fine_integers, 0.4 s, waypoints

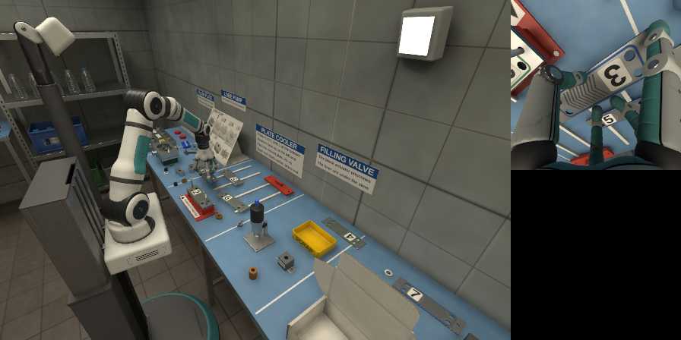R 446 372 86, 0 0 -100, 99 14 0, 49, tips 0 -34 146, 97 -32 142, 17 27 145, -17 27 145, -90 -29 145. Base. Camera 153 -788 786, 39 77 -51, 89 -46 0
44550,37215,8642,20626,23652,-22,4870,0,-3361,14592,9687,-3156,14184,1716,2677,14485,-1692,2674,14500,-8985,-2929,14458,0,0,0

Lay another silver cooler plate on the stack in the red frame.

44605,37215,9445,20633,23653,62,3434,0,-2634,14346,9703,-3140,14182,1612,2223,14343,-1593,2216,14445,-8979,-2915,14461,-34,-74,0
